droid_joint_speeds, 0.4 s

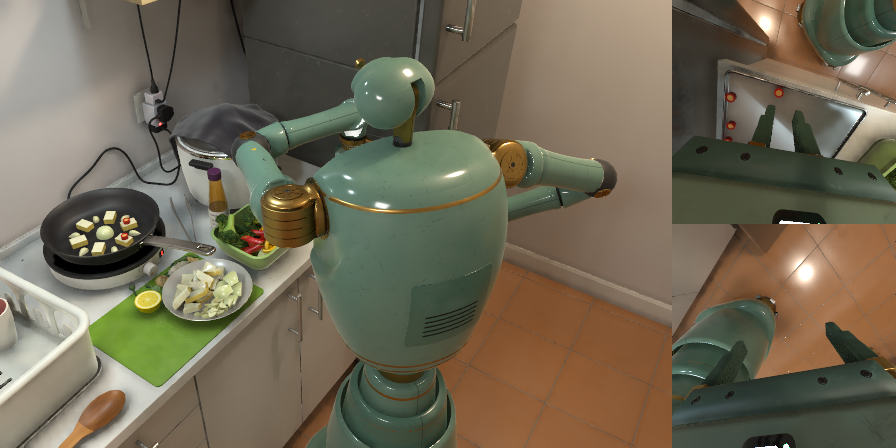R joints -17 74 -36 137 50 -77 85, 182 -321 711, 0 0 -100, 0 -100 0, 110. L joints 92 1 -85 90 122 -117 -18, 429 -64 938, -1 1 -100, -58 82 1, 25. Torso joints 286. Base. Camera -798 551 1869, 71 -33 -61, -41 -91 1

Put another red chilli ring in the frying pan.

[0.00, 0.00, 0.00, 0.00, 0.00, 0.01, 0.00, 0.00, -0.13, -0.08, -0.01, -0.10, -0.16, 0.04, -0.17, 0.77, 0.000, 0.000, 0.000, 0.000]
